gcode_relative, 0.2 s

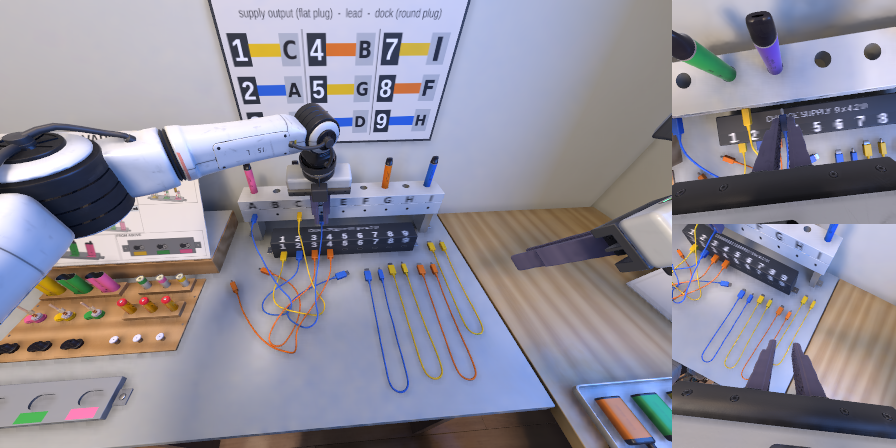R 359 -326 221, 44 16 -88, 34 -94 0, 26. L 596 6 117, 26 1 -97, 1 -100 0, 11. Base. Head -4 42. Camera 153 -5 498, 74 -5 -67, -6 -100 0

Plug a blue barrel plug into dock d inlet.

T2 G91 G1 X0.0 Y0.0 Z0.0 A0.0 B0.0 C0.0 S0.0
